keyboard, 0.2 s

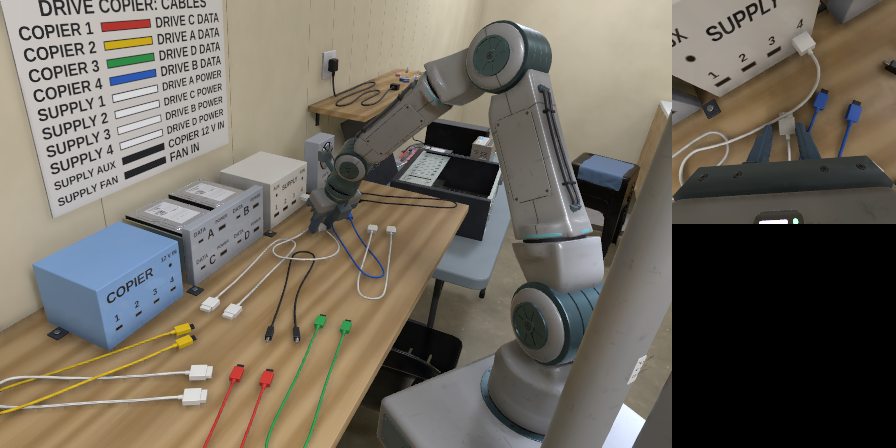R -4 533 996, -28 88 37, 80 0 60, 33. Base. Camera 548, 3 47 88, 100 -6 0

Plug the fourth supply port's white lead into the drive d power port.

> x33
